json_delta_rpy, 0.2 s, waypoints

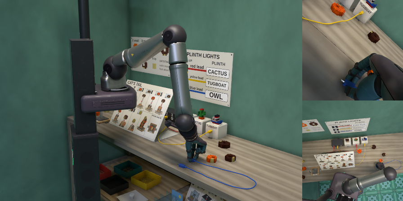R 355 -259 15, -3 4 -100, 83 56 0, 9, tips 15 33 125, 24 57 126, 6 57 125, -10 40 66, -21 39 59. Base. Camera -212 -1426 602, 29 93 -24, 95 -30 0

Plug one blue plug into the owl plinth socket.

{"arm": {"position": {"x": 0.7, "y": 2.2, "z": 26.5}, "grip": 0.00, "thumb": {"thumb_x": 3.0, "thumb_y": 26.0, "thumb_z": -10.0}, "index": {"index_x": -3.2, "index_y": -13.8, "index_z": -5.2}, "middle": {"middle_x": -1.0, "middle_y": -12.1, "middle_z": -6.3}, "ring": {"ring_x": 0.1, "ring_y": -0.1, "ring_z": -6.8}, "little": {"little_x": 1.0, "little_y": 1.0, "little_z": -4.8}}, "base": {"forward": -0.3, "left": 0.4, "turn_left": 0.0}}
